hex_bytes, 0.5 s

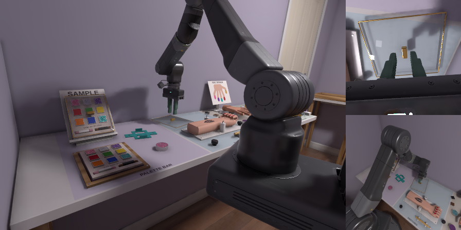R 9 247 957, 0 100 0, -74 0 67, 26. Base. Camera 318, 1 27 96, 100 -5 0

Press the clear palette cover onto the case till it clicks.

7A083086B800800800C2E800800800
